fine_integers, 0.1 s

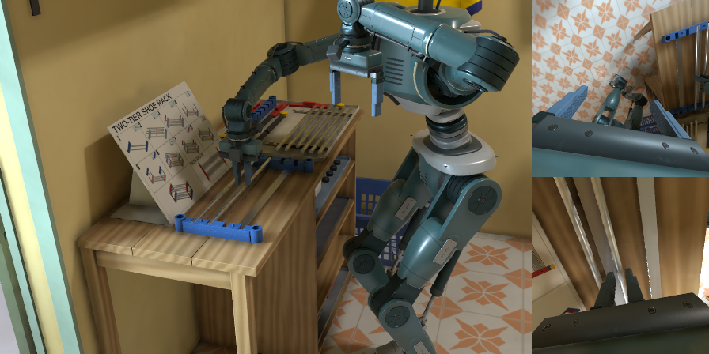R 523 -44 50, 0 0 -100, -86 52 0, 19. L 300 280 352, -1 0 -100, 48 -88 0, 110. Base. Camera 694 1524 784, -14 -90 -42, -98 17 -5
52342,-4370,4976,-15463,27331,-61,1868,29972,27987,35204,30435,7741,-121,11000,0,0,0

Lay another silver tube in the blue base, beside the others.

50711,-7304,6976,-15477,27345,-59,1868,29956,27948,35223,30439,7743,-115,11000,-8,-1,-1
